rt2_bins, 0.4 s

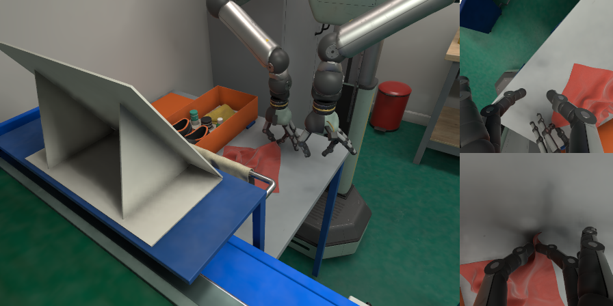R 431 -73 32, 0 0 -100, -26 97 0, 0, tips 0 -12 144, 23 83 144, 0 5 144, -23 78 145. L 540 121 128, 0 -1 -100, 61 -79 0, 33, tips 0 26 145, 23 -102 129, 0 -25 147, -23 -103 129. Base. Camera 1274 372 711, -62 -49 -61, -59 80 -5

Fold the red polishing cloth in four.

0 107 134 127 128 128 128 255 128 128 128 128 128 128 128 128 128 128 128 128 140 91 119 128 128 89 187 128 128 128 128 128 128 128 128 128 128 128 128 128 128 128
